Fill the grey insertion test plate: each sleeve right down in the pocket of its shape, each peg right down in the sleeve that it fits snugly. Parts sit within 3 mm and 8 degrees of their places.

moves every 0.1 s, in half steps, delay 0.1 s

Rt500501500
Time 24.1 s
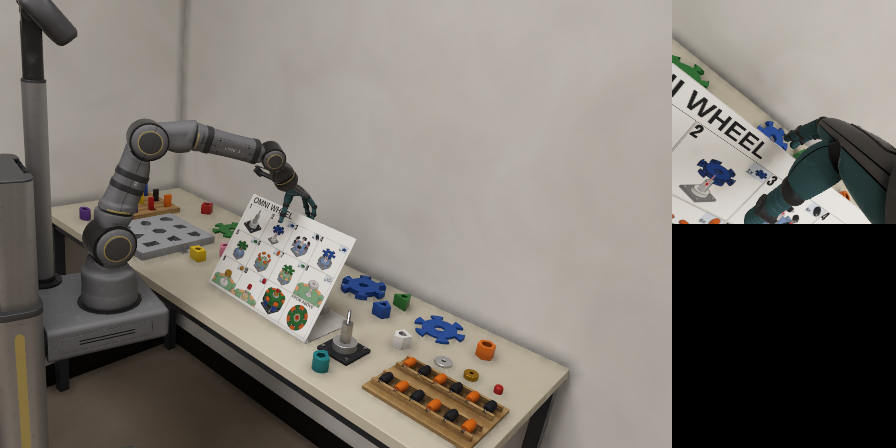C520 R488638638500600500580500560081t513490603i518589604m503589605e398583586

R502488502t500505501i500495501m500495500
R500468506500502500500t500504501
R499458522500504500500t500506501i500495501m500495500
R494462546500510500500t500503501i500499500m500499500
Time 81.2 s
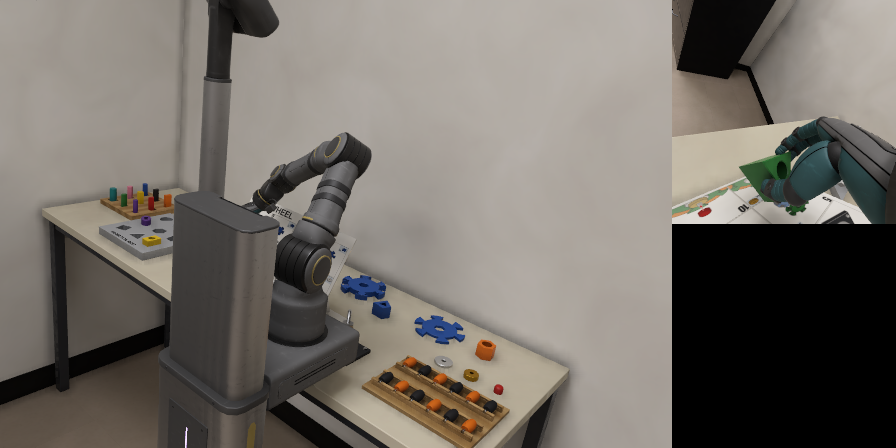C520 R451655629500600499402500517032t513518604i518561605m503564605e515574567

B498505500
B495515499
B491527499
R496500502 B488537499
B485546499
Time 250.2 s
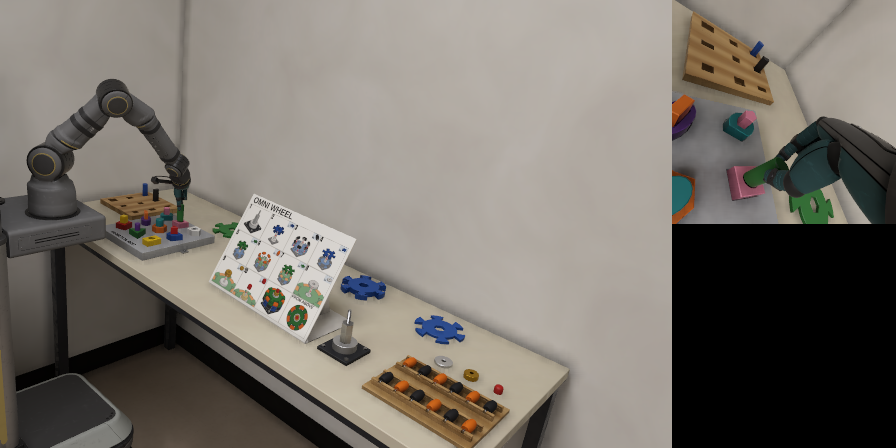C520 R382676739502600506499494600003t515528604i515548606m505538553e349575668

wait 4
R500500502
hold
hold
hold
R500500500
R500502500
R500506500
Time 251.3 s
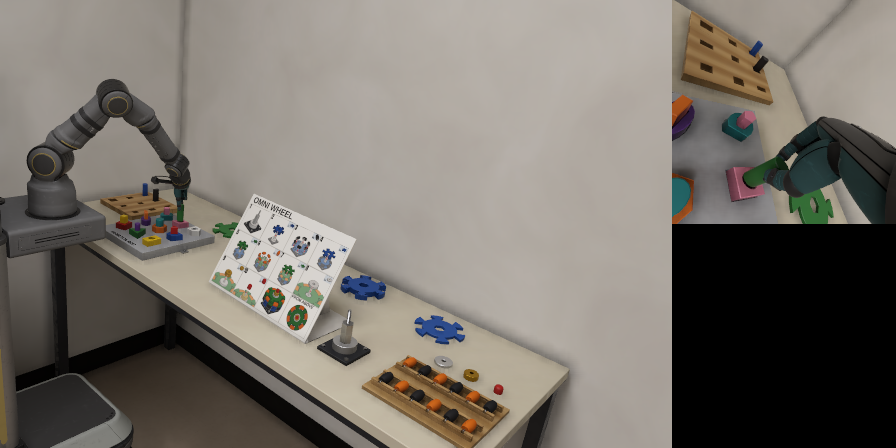C520 R382676740502600506499494600003t516528604i515548606m505538553e350575668

R500508500
R502508500
R500508500
hold
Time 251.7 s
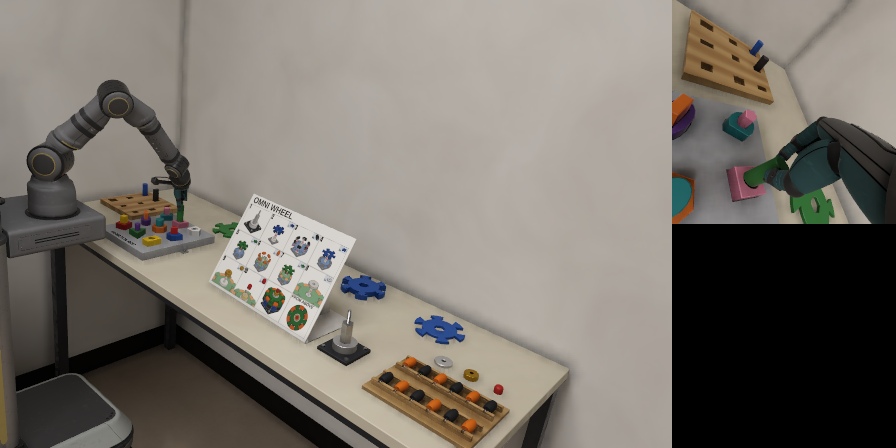C520 R382677740502600506499494600003t515528604i515548606m505538553e350576668

R500506500
R500504500
R500502498
hold
R498500500
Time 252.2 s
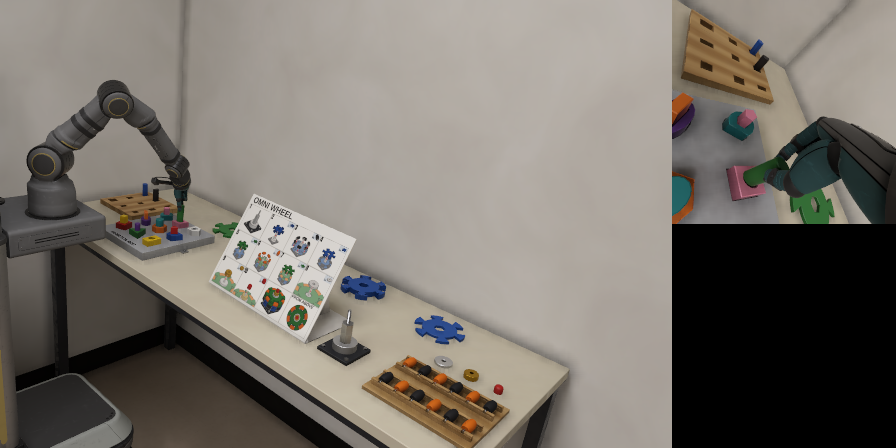C520 R382677740502600506499494600003t515528604i515548606m505538553e350576668

R496498502
R498500502
R500500502t503515495
R504498502
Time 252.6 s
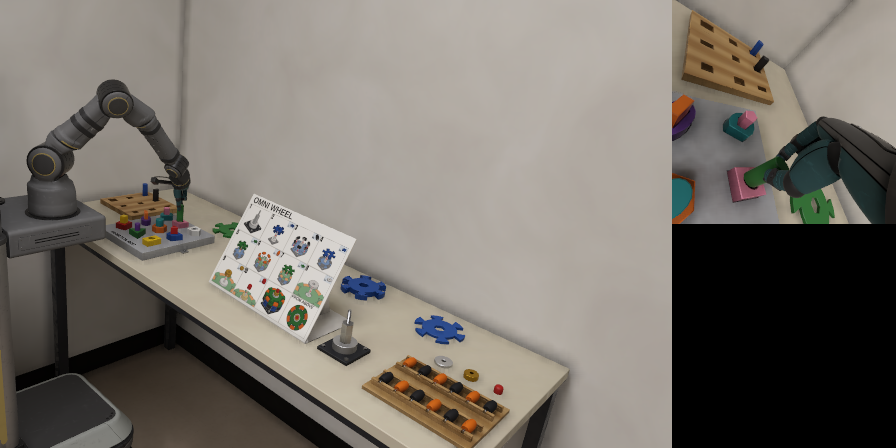C520 R382677740502600506499494600003t516528604i515548606m505538553e350576668

R506500502
R504502502
R502504500
R500506500
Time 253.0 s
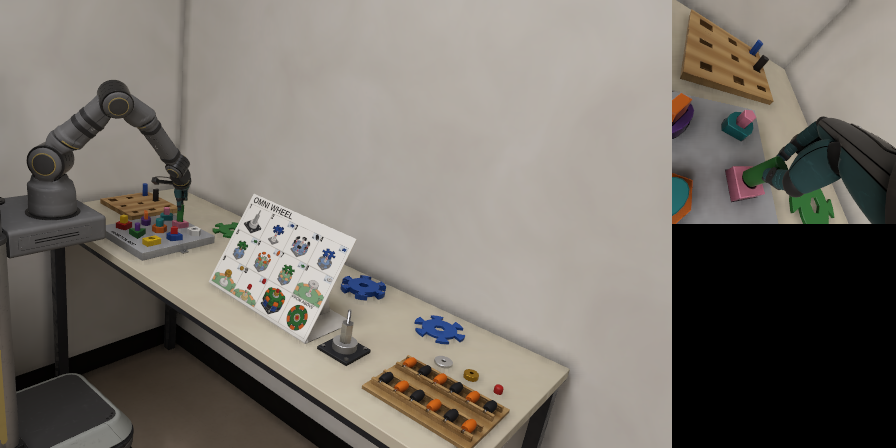C520 R383677740502600506499494600003t517527604i515548606m505538553e350576668

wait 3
R500502500
hold
R502502498
R502500498
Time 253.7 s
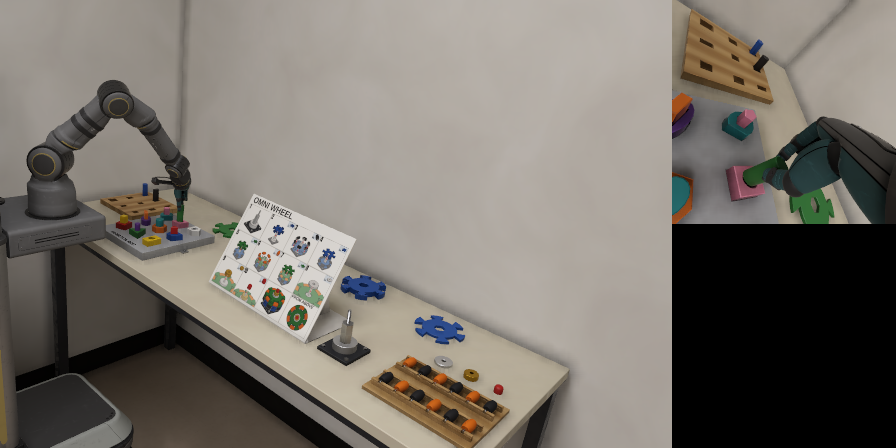C520 R383677740502600506499494600003t517528604i515548606m505538553e350576668

R500498496
R500500498
R498498498
Rt500516495
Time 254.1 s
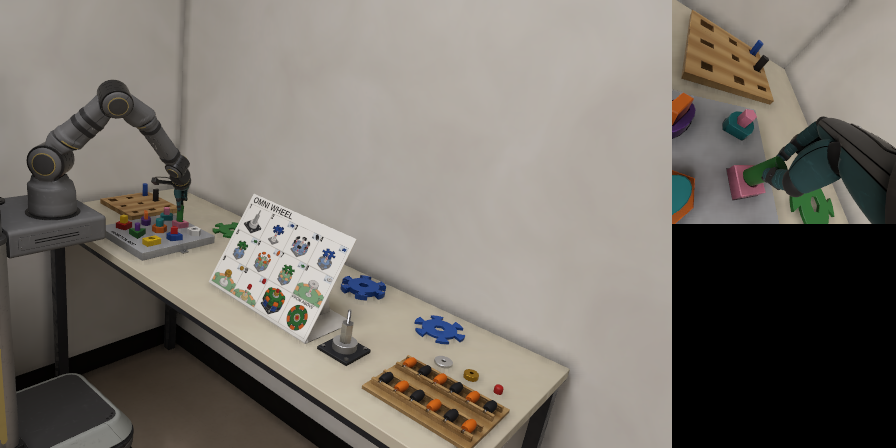C520 R383677739502600506499494600003t518527604i515548606m505538553e350576668

R498500498
R500504498
R500506500
R500508500
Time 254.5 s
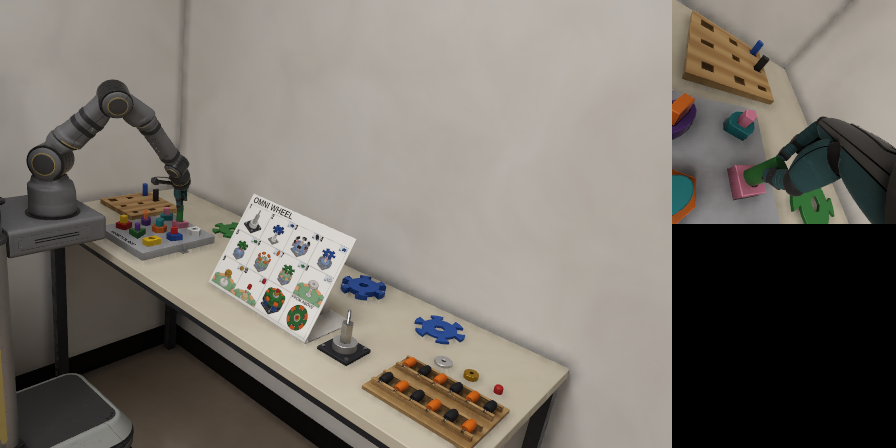C520 R382677739502600506499494600003t517528604i515548606m505538553e350576667

R500508500
R500506500
R498504502
R496502502
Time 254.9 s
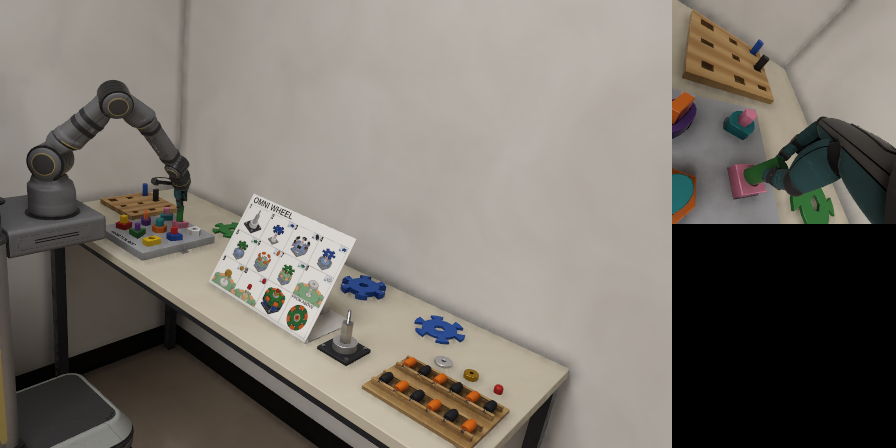C520 R383677739503600506499494600003t517528604i515548606m505538553e350576667

R498502500
R500504500
R502506500
R500508500
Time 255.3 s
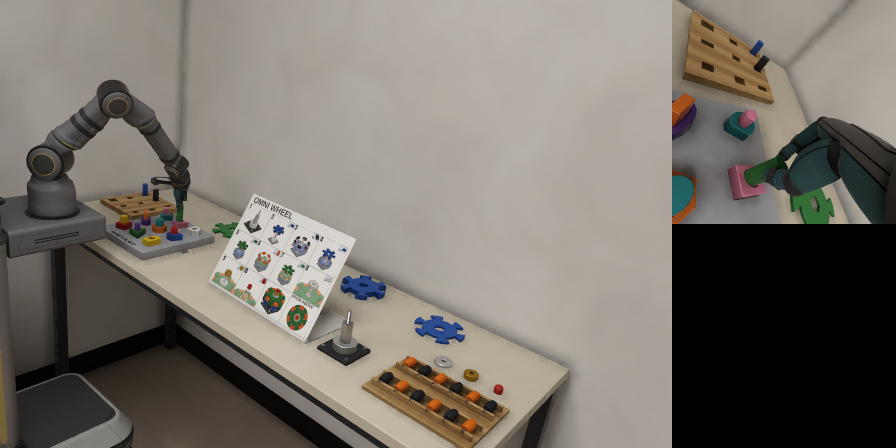C520 R382677739503600506499494600003t517528604i515548606m505538553e350576667

Rt500516494
R496504502
R496502506
hold
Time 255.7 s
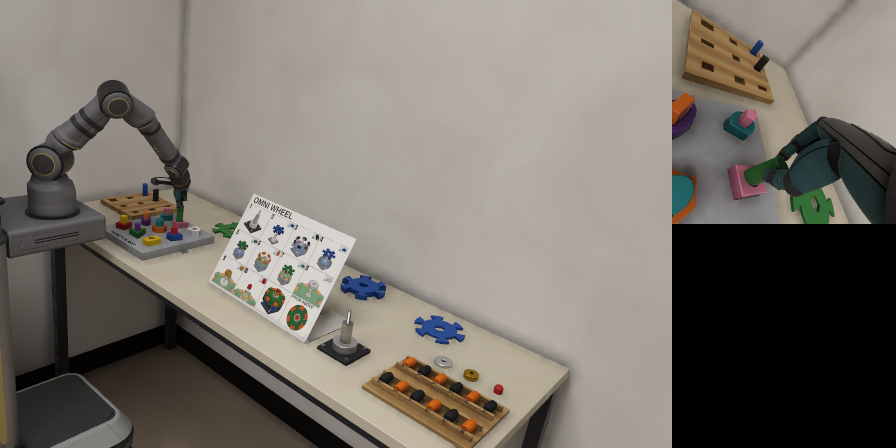C520 R382677739503600506499494600003t517528604i515548606m505538553e350576667

R498502504
R500502502
R502500502
R506498504
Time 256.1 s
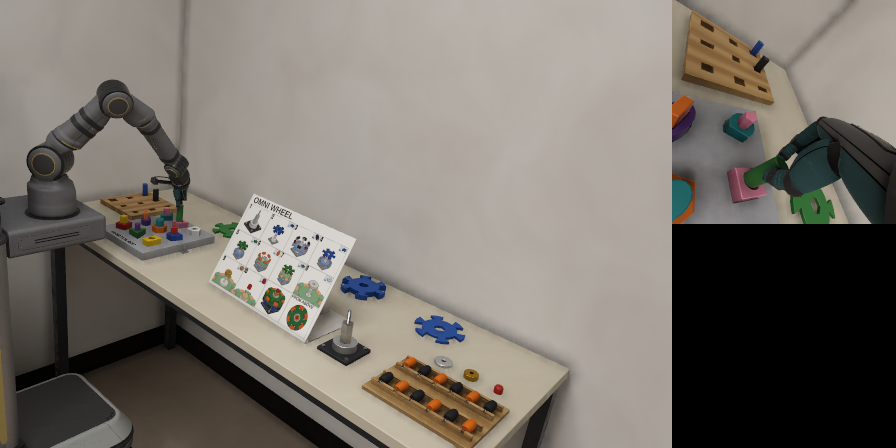C520 R382677740502600506499494600003t517528604i515548606m505538553e350576668

R506500504
R504500502
R502498500
R502500500
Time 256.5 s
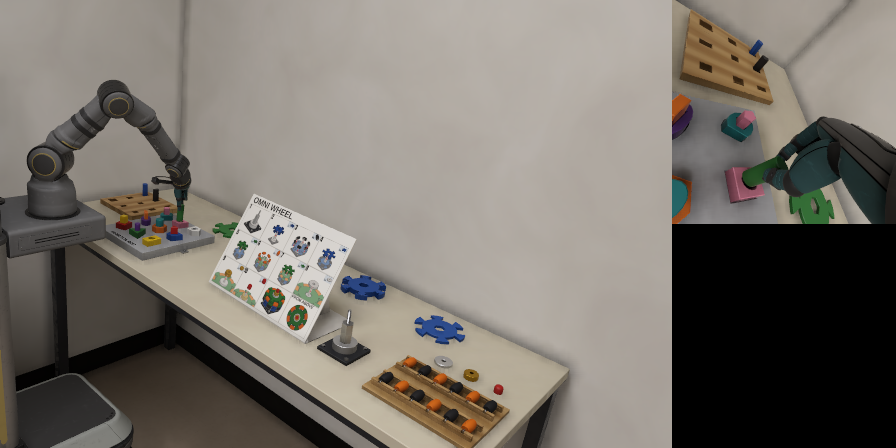C520 R382676740502600506499494600003t517528604i515548606m505538553e350576668

R502502500
R502504500t499515495
R502506500
R500508500
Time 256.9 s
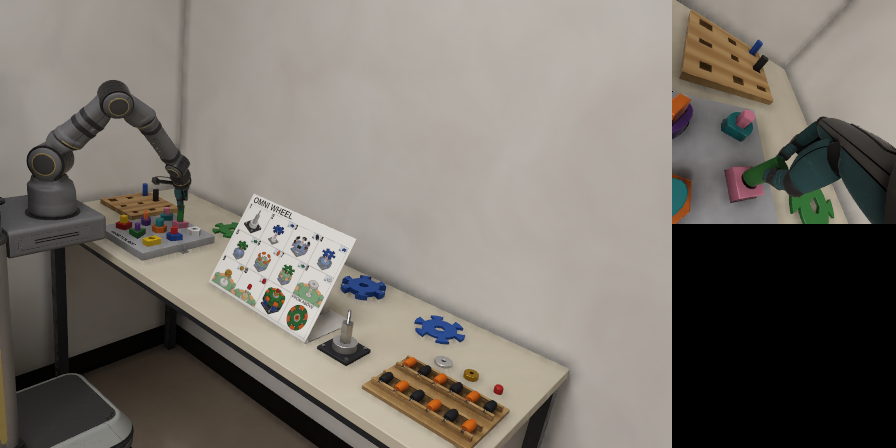C520 R383677740502600506499494600003t516528604i515548606m505538553e350576668

R500506500
hold
R502502500
hold
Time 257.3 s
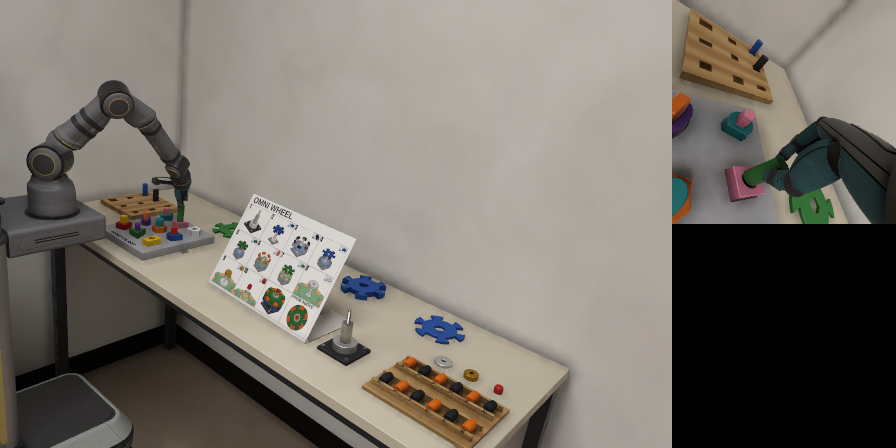C520 R383677740503600506499494600003t516528604i515548606m505538553e350576668

R502502500
R502500498
R502500496
hold
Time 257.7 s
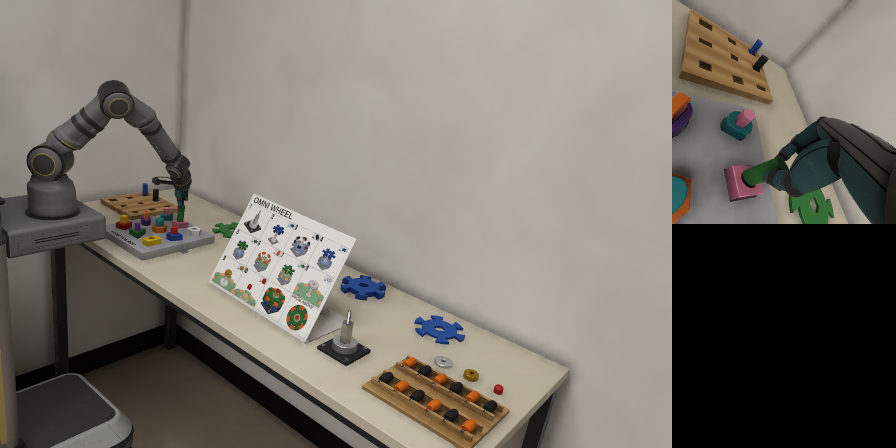C520 R383677740502600506499494600003t516527604i515548606m505538553e350576668

R500498496
hold
R500500498
R500502498
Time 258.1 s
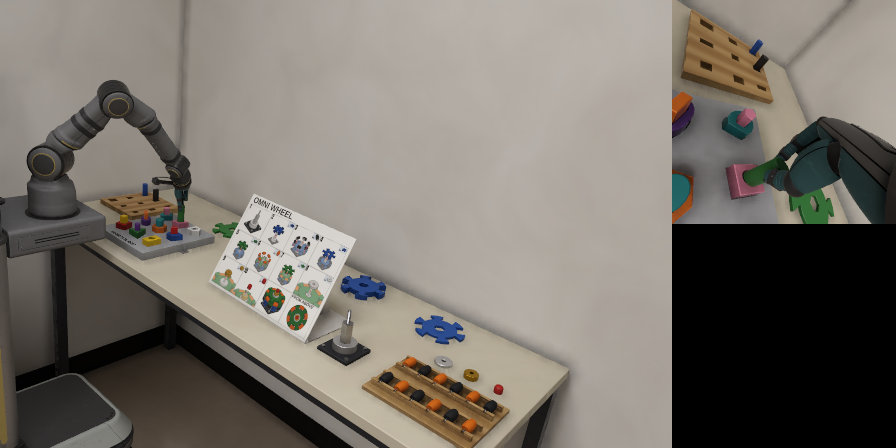C520 R383677739502600506499494600003t515527604i515548606m505538553e350576668

R500506498t502516495
R500508498
R500508500
R500508500
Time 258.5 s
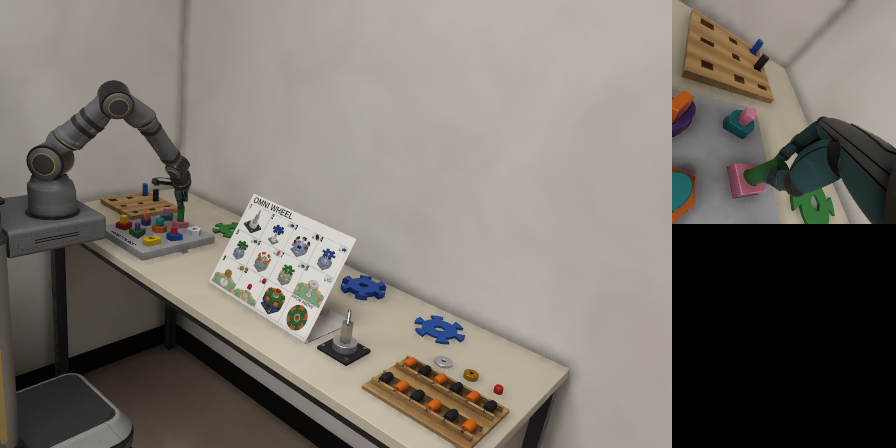C520 R383677739502600506499494600003t515527605i515548606m505538553e351577667

R502506502
R502506500
R502506500
R500506500
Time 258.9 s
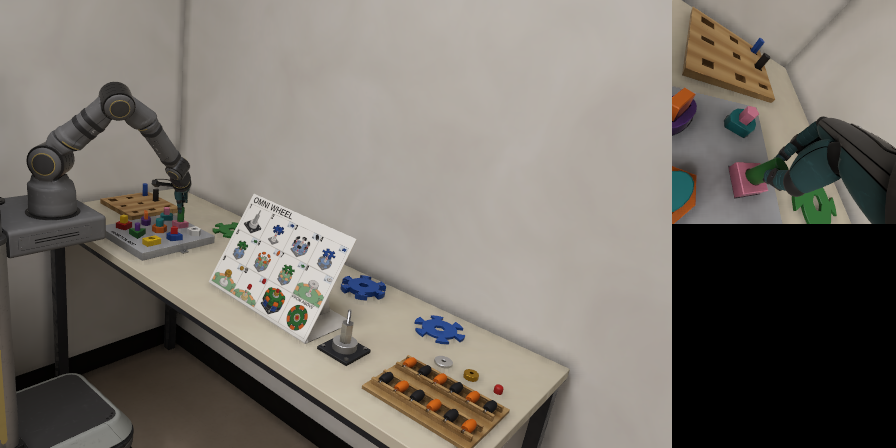C520 R383679739502600506499494600003t515527605i515548606m505538553e352577667

R500508500
R500508500
R502508500
R502508500
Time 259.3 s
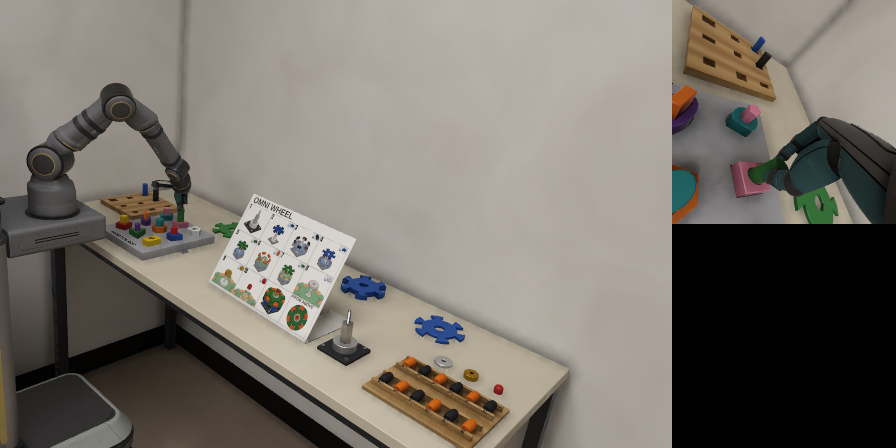C520 R383680739502600506499494600003t515527605i515548606m505538553e352578667

R502508500
R500508500
R500508500502498500500
R500508500
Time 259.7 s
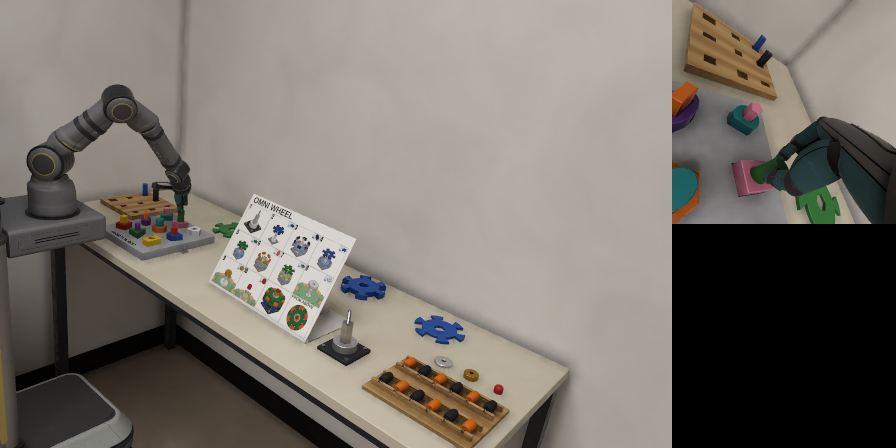C520 R383681739502600506499494600003t515527605i515548606m505538553e353579667

R500510500
R500510500500500502500
R500508500
R502508500
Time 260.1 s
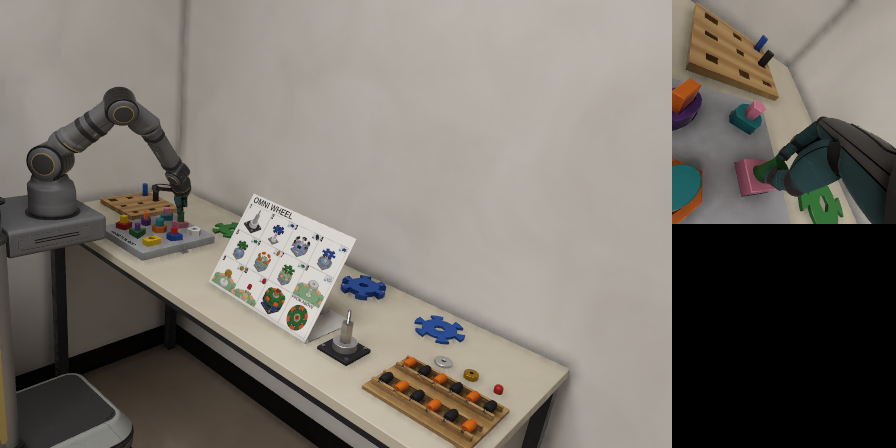C520 R383683739502600507498494600003t515527605i515548606m505538553e355580667

R502508500
R502510500
R500508500
R500508500
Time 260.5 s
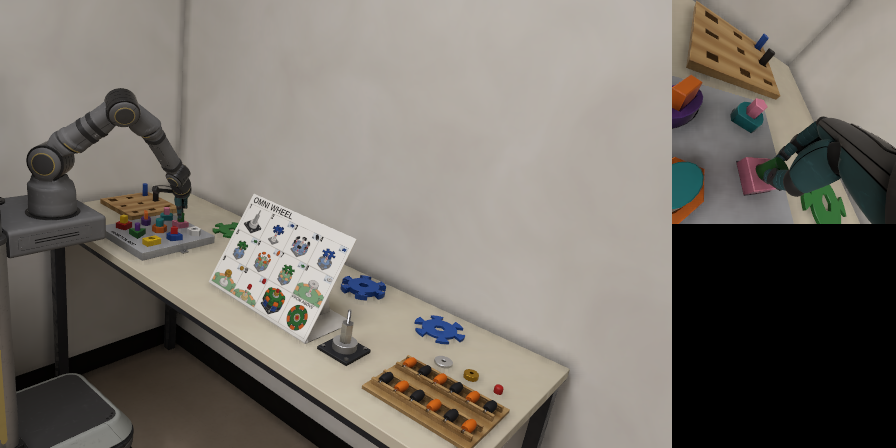C520 R383684739501600506498494600003t515527605i515548606m505538553e356582667

R500508500
R500508500t503516494
R502508500
R502508500
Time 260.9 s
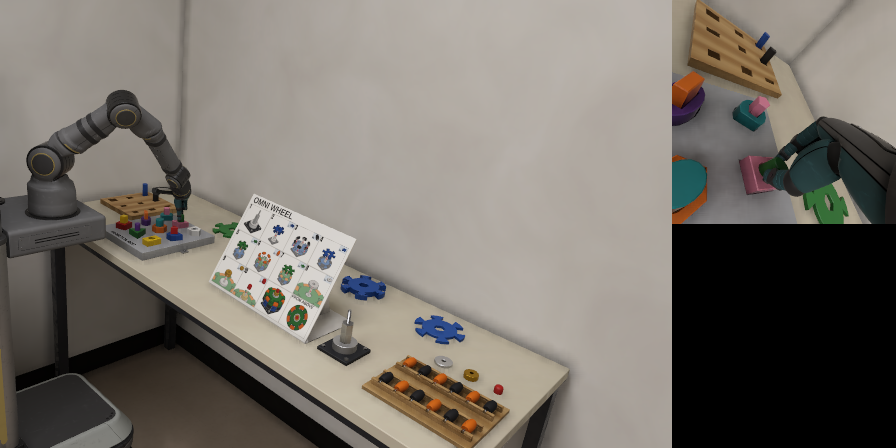C520 R383685739502600506498494600003t516528605i515548606m505538553e357582667

R502510500
R500510498
hold
R502510498
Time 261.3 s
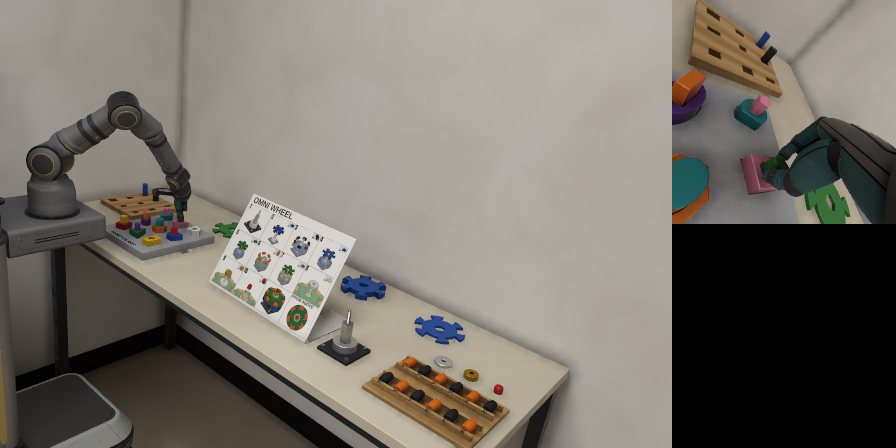C520 R383686739502600507498493600003t516528604i515548606m505538553e357583666

R502510500
R502508500
R502506500
hold
R502506500500498500500
R502500500500500500500
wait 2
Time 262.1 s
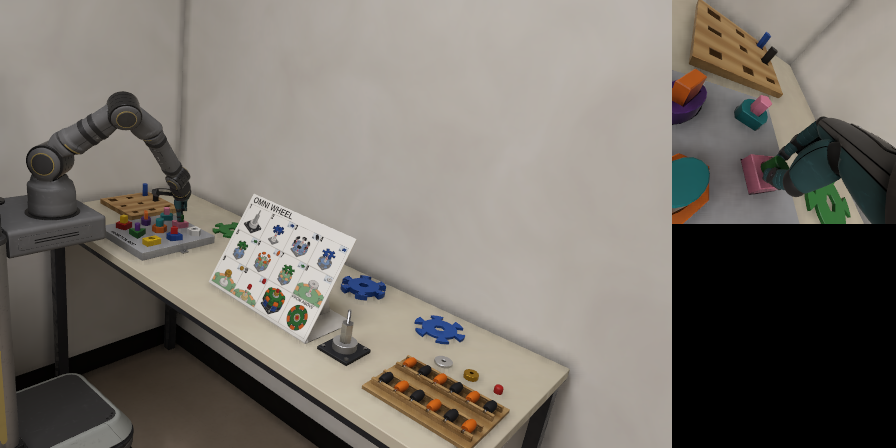C520 R383686739501600507498493600003t516528604i515548606m505538553e357583666

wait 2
Rt501510497i501489496
R502500500t500502499i500497499
R502498500t500499500i500501500
Rt500499500i500501500
R500498500t500498500i500502500
R500492500t500498500i500502500
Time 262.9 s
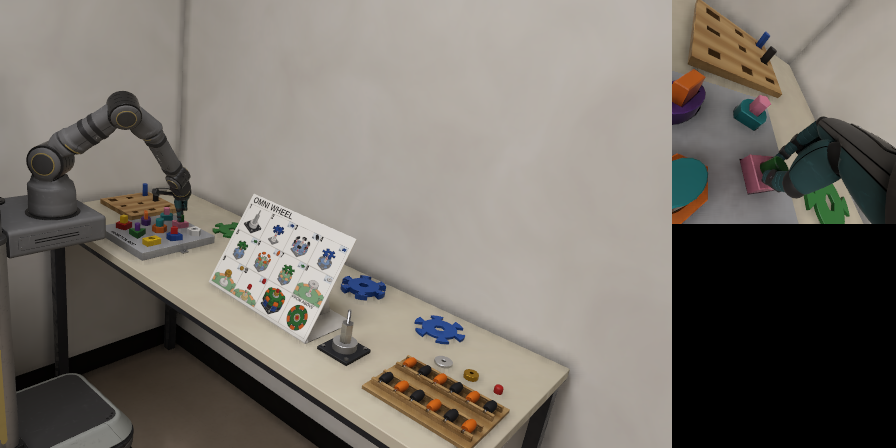C520 R383686739502600507498494600006t516526604i515550606m505538553e357583666

R498474502t499493500i499509500m500499502
R496454506t498498500i498504500m500499504
R485444519t498494500i499507499m500499506
R472448539500502500500t498490500i499510499m500499506
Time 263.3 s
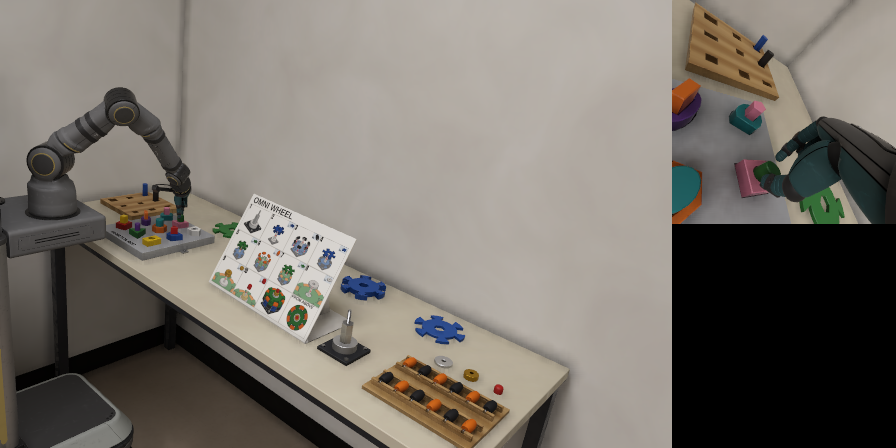C520 R382680740502600507498493600013t515521604i514557606m505536557e353579667

R451460568498504500500m500500504
R432470595498506502500t498494500i499507500m500500503
R417476617498508502500t499498500
R409478628498510502500m500500502
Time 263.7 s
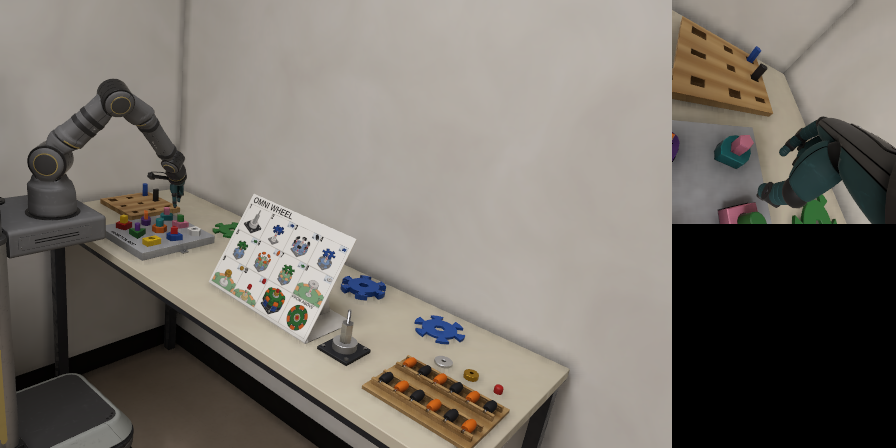C520 R373675753501600505501495600026t513512605i513566605m505536561e347575675

R403480634496512500500
R400482636496512500500
R400486638496512500500
R400488638498512500500
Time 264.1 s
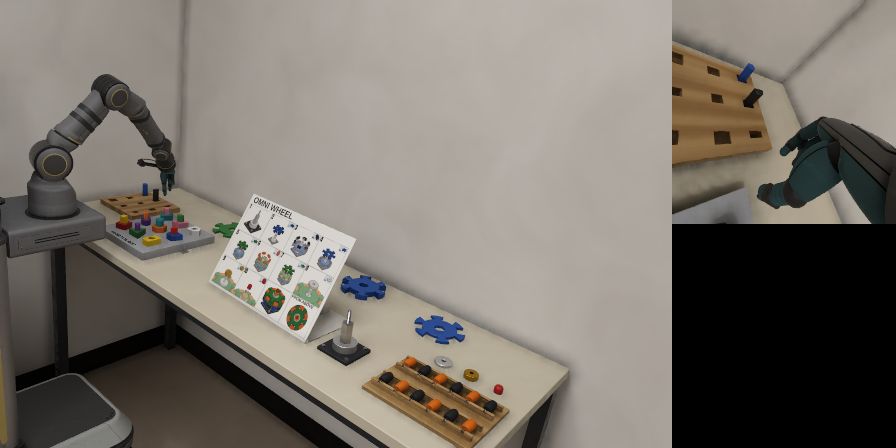C520 R360672772501600503507497600027t513512605i513566605m505536562e340575688

R398494638498512500500
R398500636498512500500
R398504636498512500500
R401510634498510500500
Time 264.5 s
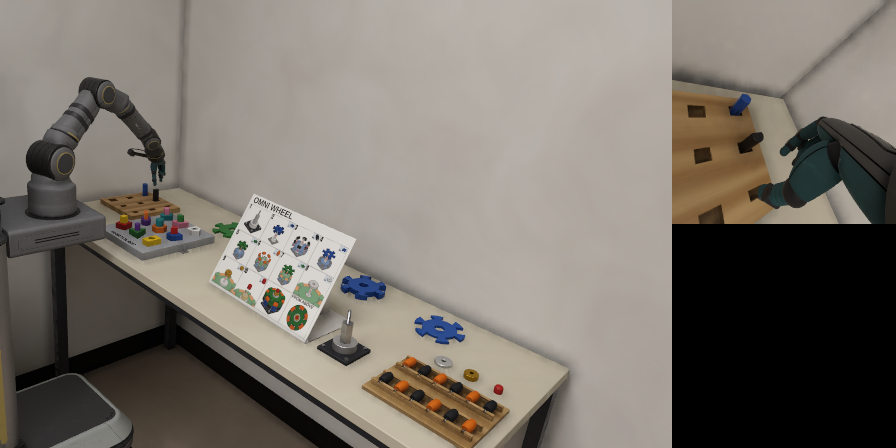C520 R344671795500600501513499599027t513512605i513566605m505536562e323580705

R407514626498508500500
R417520613498506500500
R437530584
R456536556500504500500
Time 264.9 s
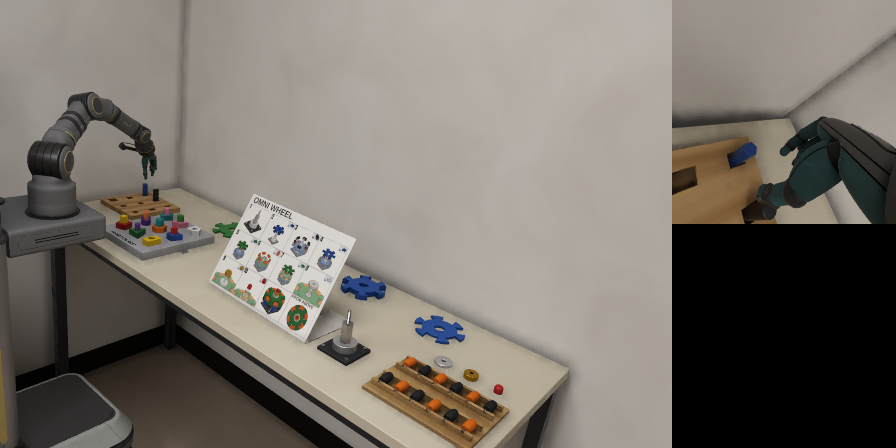C520 R330673815500600499518501598027t513512605i513566605m505536562e308594719

R479532527
R492520512
hold
hold
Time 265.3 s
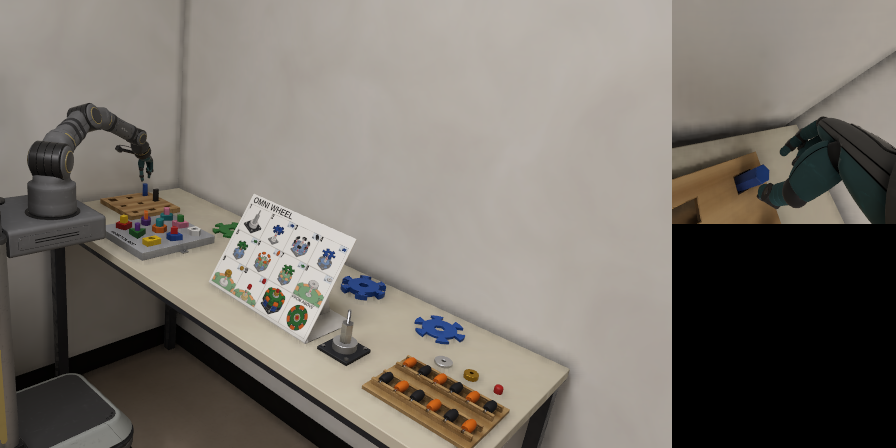C520 R326678821500600499519501598027t513512605i513566605m505536562e306605723

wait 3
R502498498
R504498498
hold
R504498498
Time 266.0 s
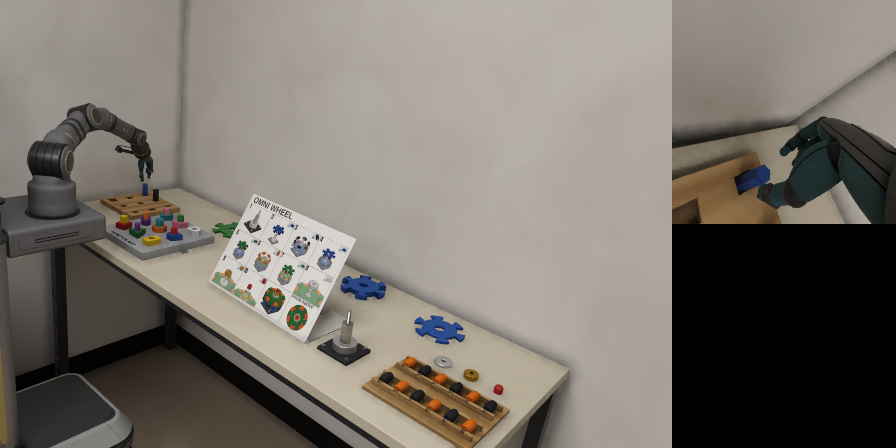C520 R326678821500600500519500598027t513512605i513566605m505536562e306605723

hold
hold
R500516496t500505500i500495500
R498534496
R498548496t500502500i500498500
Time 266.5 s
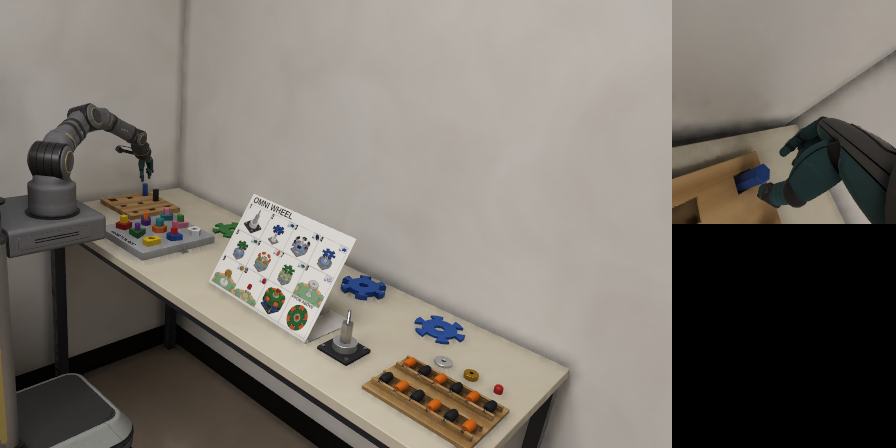C520 R326679821500600500519500598024t513514605i513564605m505536562e306605723

R500546498t500507499i500494499m500500499
R500532498t500502500i500498500m500501500
Rt500508499i501492499m500500499
Rt500499500i500501500m500500501
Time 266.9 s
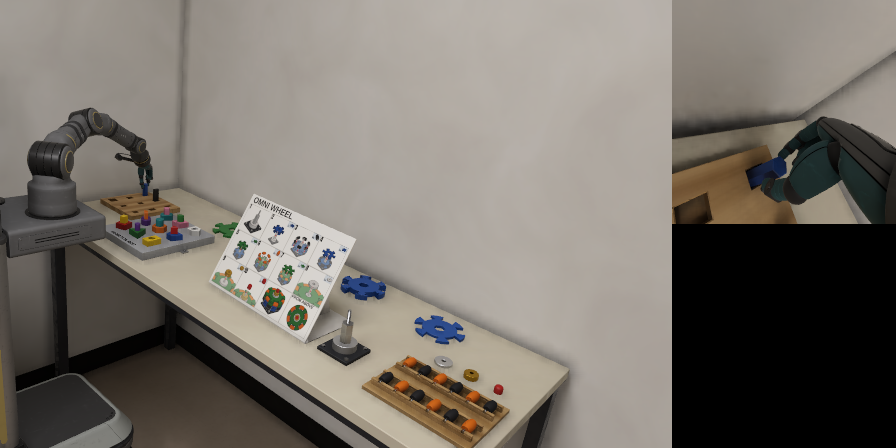C520 R326686820500600500519500598016t513519604i513559605m505537562e306609724

R502500498
hold
hold
Rt500505500i500496500
Rt500511500i500490500
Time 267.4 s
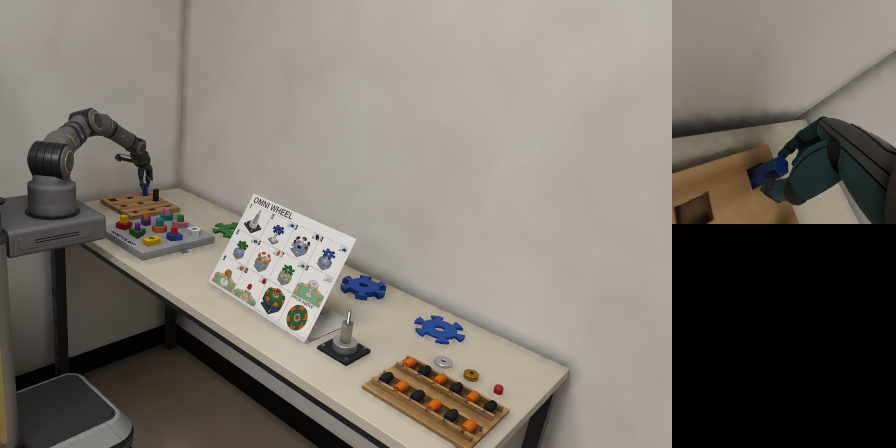C520 R326687820500600500519500598018t513518604i513560605m505536563e306609724

Rt500508500i500491500
Rt500504499i500496499m500500499
Rt501508497i502492497m500500497
Rt501515495i502487495
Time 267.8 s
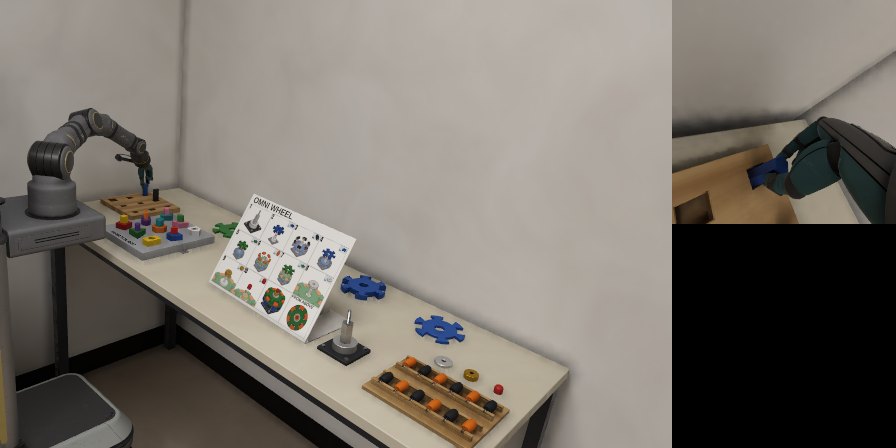C520 R326686820500600500519500598008t513525605i513554605m505536563e306609724

R502486496m500500497
R504464494m500500497
R515434481i502487496e493444482
R530408461m500500497
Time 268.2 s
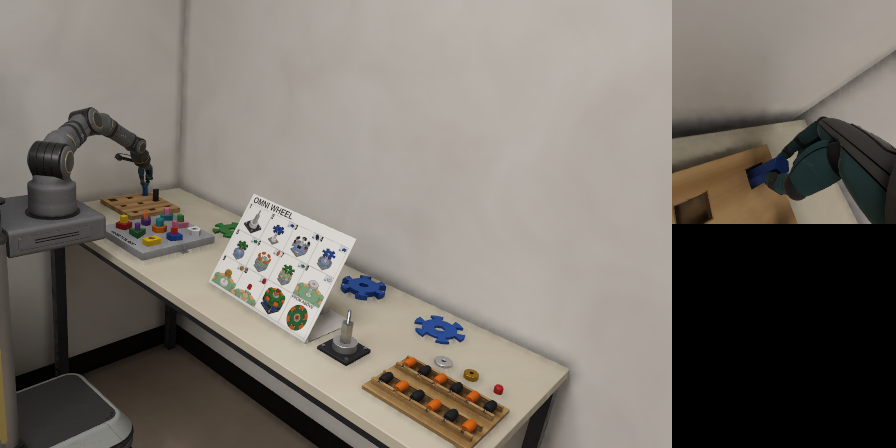C520 R326685820500600500519500598006t513526604i513553604m505536559e306607724

R542402440
R551414426
R560438408500500500500m500500498
R568464391
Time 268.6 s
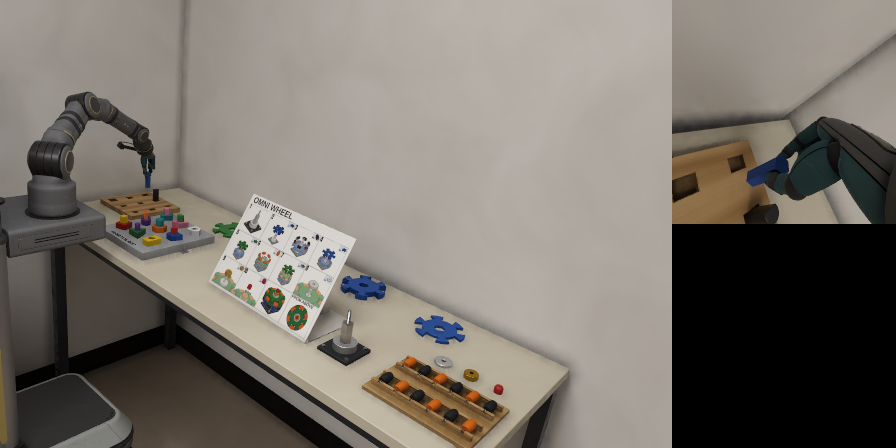C520 R331671813500600500519500598006t513526604i513553605m505536556e307593718

R577482373
R580492359t502514496m500501498
R580496353
R576496349
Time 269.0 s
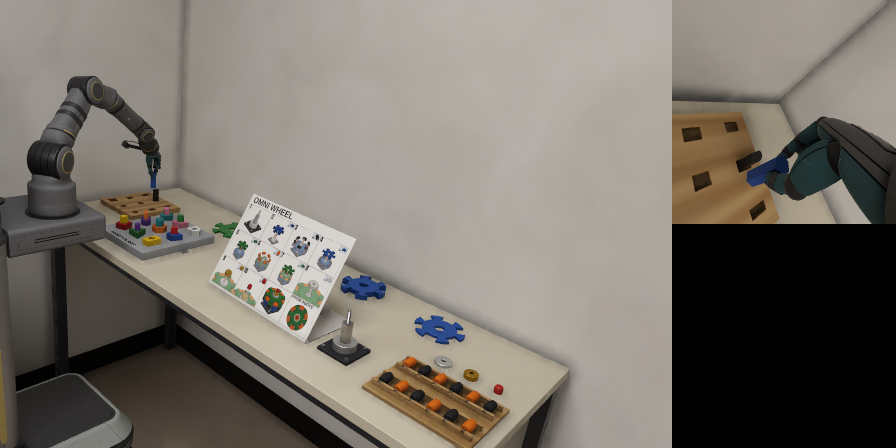C520 R344666791500600501520499598007t513526604i513553605m505537554e318575702

R572496347
R568498345e546456396
R564498342
R560500340
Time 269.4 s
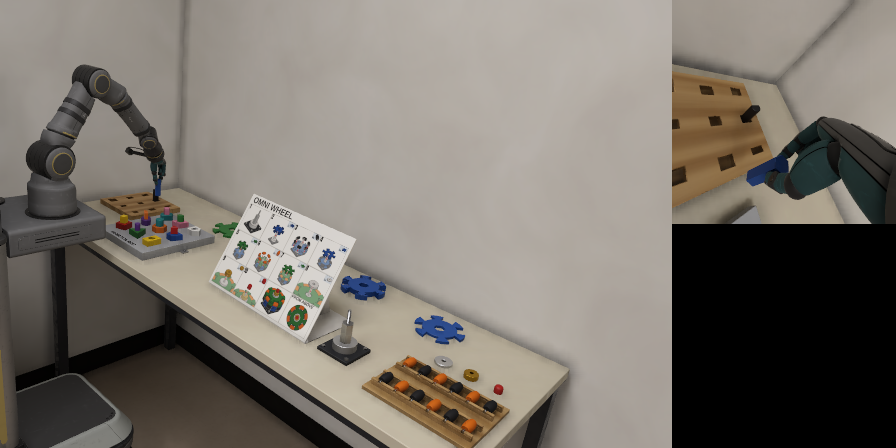C520 R355666767500600501520499598007t513526604i513553605m505538553e326567685

R557500338
R553502338
R547502338
R543502338
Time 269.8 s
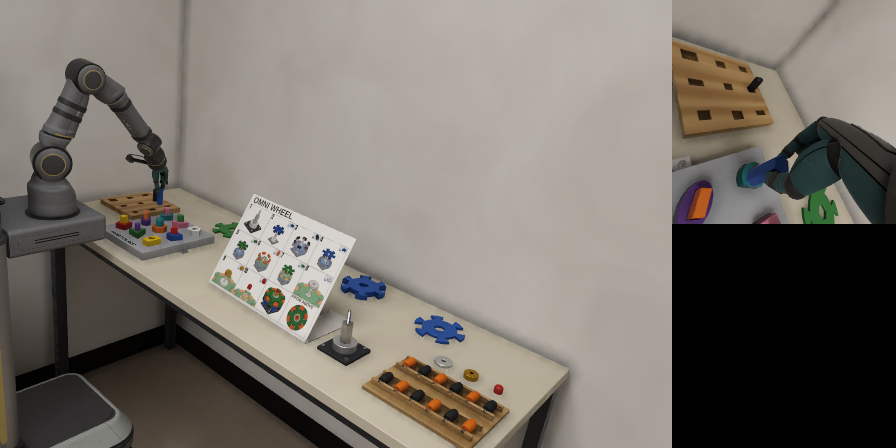C520 R363666741500600500519500598007t513526604i513554605m505538553e325562671

R537504335
R533510335
R528518341
R522524353
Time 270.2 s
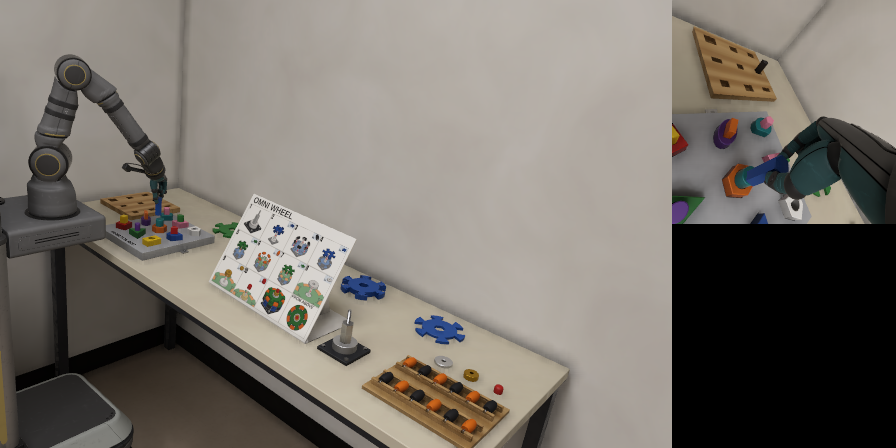C520 R368666718501600501519499598007t513526604i513554605m505538553e321561666

R517532379
R512538412
R506538446
hold
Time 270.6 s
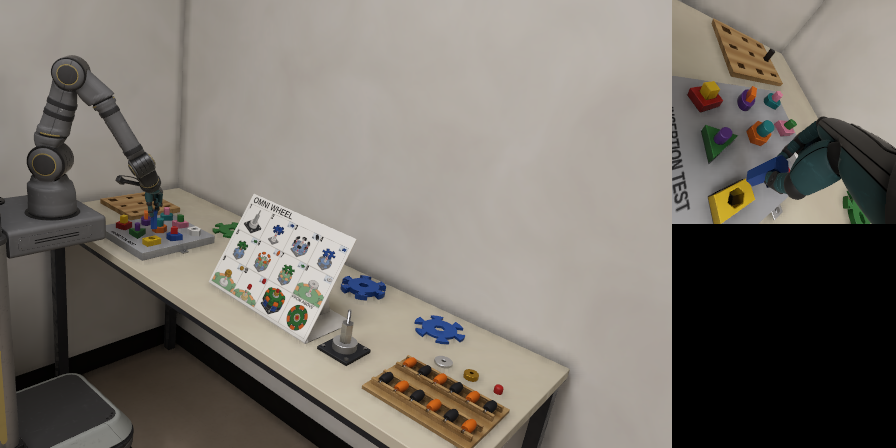C520 R371670697500600501519499598007t513526604i513554605m505538553e323561662

R502512490
hold
hold
hold
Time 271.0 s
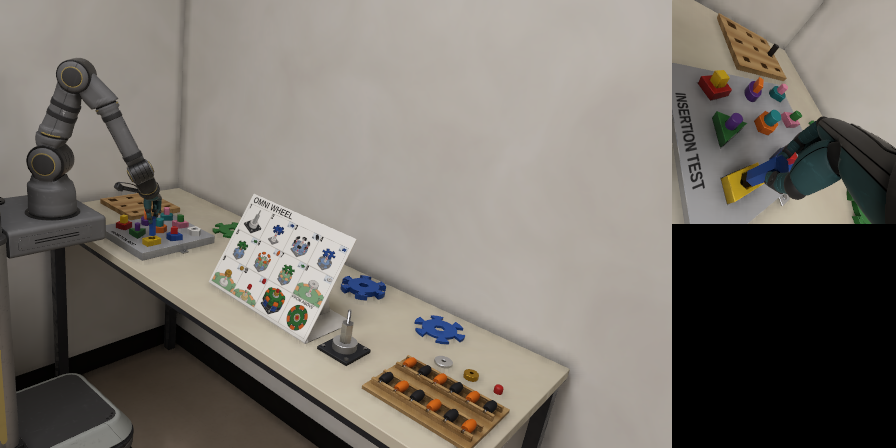C520 R371674693500600500519500598007t513526604i513554605m505538553e326562662

hold
hold
hold
R500500502
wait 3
R500500500
R500504498
R498508496502498500500
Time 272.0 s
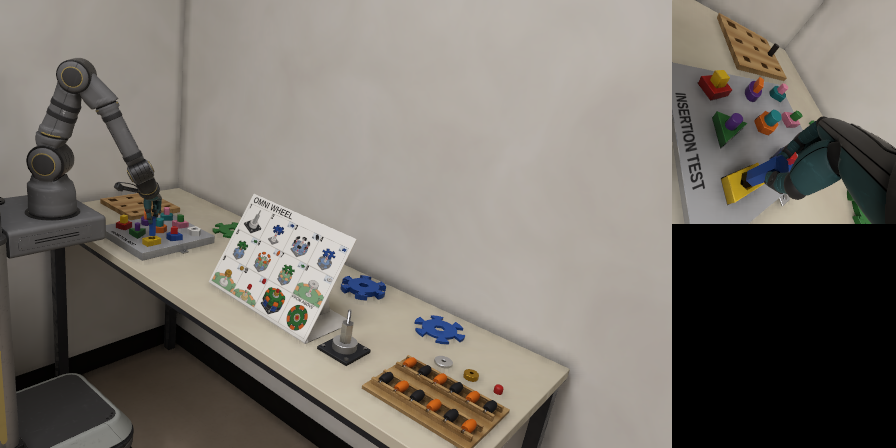C520 R371674693500600500519500598007t513526604i513554605m505538553e326562662

R498512496
R500514498
R500514500
R500516502
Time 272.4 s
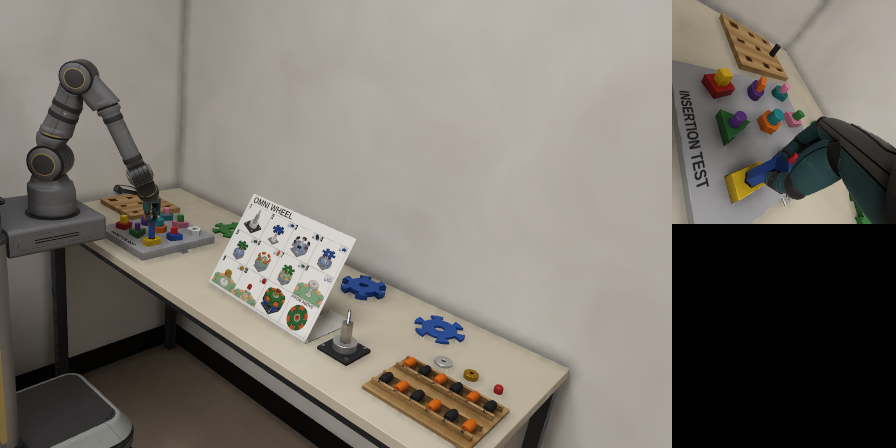C520 R371676693500600501519499598007t513526604i513554605m505538553e328562662

R500516502
R502514500
R502514500t500513495
R502514500
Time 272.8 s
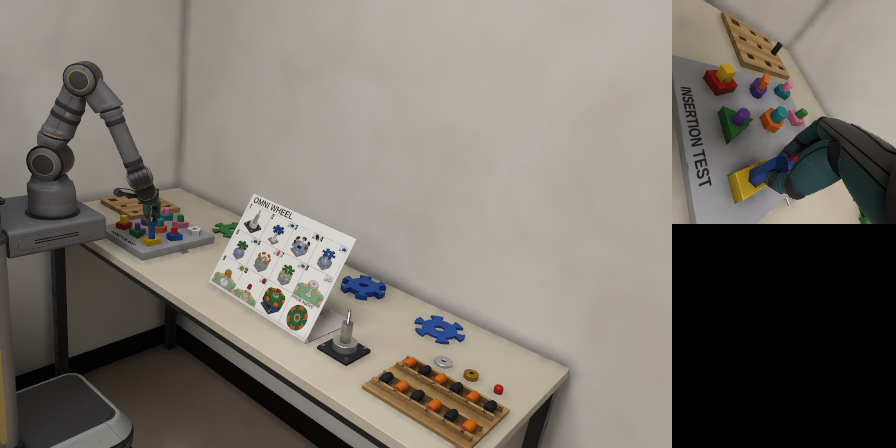C520 R371679693500600501518499598007t513526604i513554605m505538553e331564662

R500516500
R500516500
R500516500
R502514500
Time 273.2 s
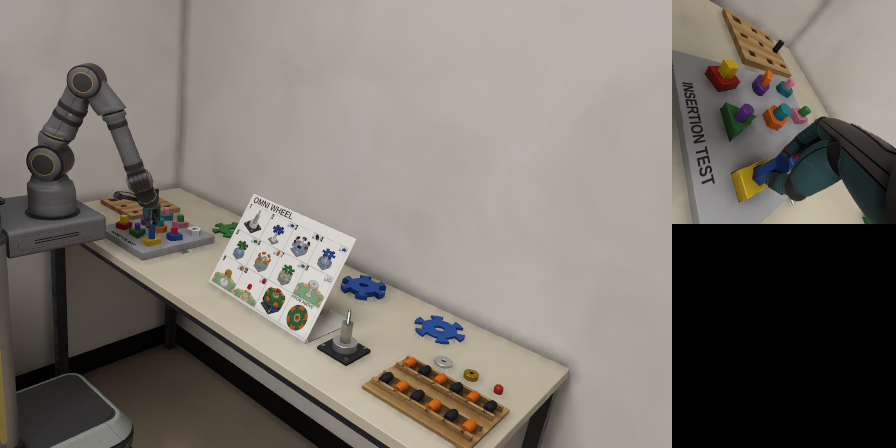C520 R370681693500600501518499598007t512526603i513554605m505538553e333565662

R502514500
R502514500
R500514502
R500516502
